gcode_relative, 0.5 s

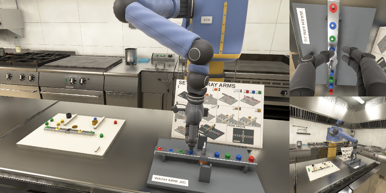R 837 -133 97, 1 0 -100, -100 4 -1, 21, tips 0 -21 175, 15 22 178, -15 23 178. Base. Camera 1563 -193 565, -92 -17 -36, -18 98 0

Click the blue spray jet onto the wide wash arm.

G91 G1 X0.9 Y-1.0 Z10.8 A0.0 B0.0 C0.0 S27.2
M100 (thumb) 0.0 -3.3 0.9
